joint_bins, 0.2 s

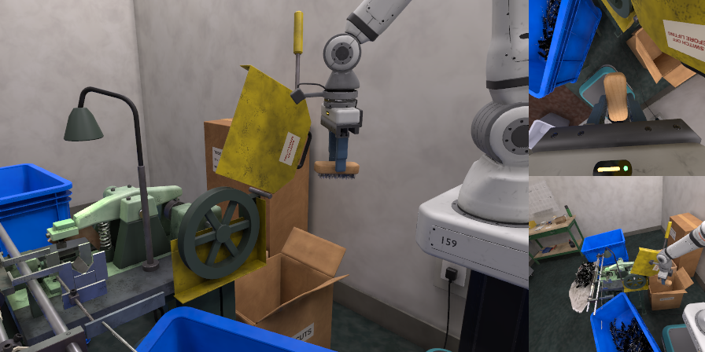R joints 55 1 138 -5 41 -17, 231 -267 922, -5 -3 -100, -57 -82 5, 35. Torso joints 432. Camera 881 219 1121, -65 -71 -27, -74 67 -1

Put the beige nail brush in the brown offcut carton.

157 121 138 127 122 116 61 128
